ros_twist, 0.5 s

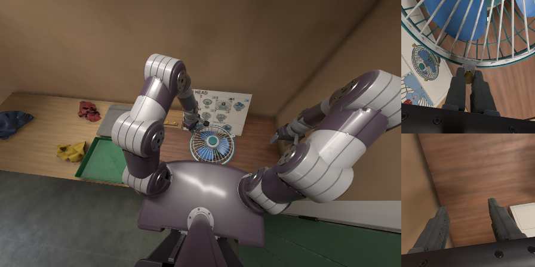R 328 -365 229, -1 0 -100, -1 100 0, 60. L 384 104 157, -1 0 -100, -87 50 0, 13. Base. Camera 5 7 873, 45 6 -89, 13 -99 0

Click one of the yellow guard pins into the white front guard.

right_twist: {linear: {x: 0.000, y: 0.000, z: 0.000}, angular: {x: 0.00, y: 0.00, z: 0.00}}
right_gripper: {position: 0.060}
left_twist: {linear: {x: -0.001, y: -0.001, z: -0.013}, angular: {x: 0.00, y: 0.00, z: 0.00}}
left_gripper: {position: 0.000}
cmd_vel: {linear: {x: 0.000, y: 0.000}, angular: {z: 0.000}}
